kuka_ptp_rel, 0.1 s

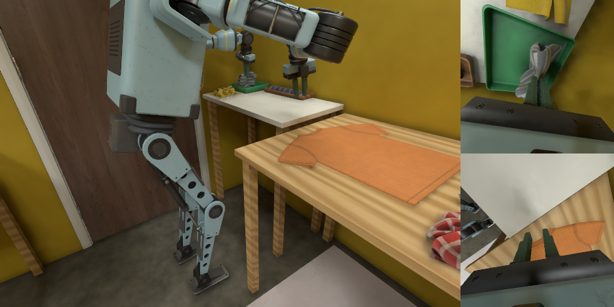R joints 76 51 -72 116 61 -87 -8, 447 -233 902, 18 1 -98, 92 -35 17, 23. L joints 82 31 -56 52 47 -88 -162, 646 395 904, 13 22 -97, -8 98 21, 4. Torso joints 476. Base. Camera -293 -889 1127, 46 77 -44, 84 -54 -6

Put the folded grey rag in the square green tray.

L: PTP_REL {A1 -0.22, A2 -0.74, A3 -0.44, A4 -0.48, A5 -0.28, A6 0.19, A7 -0.22}
L: GRIP(3.7)
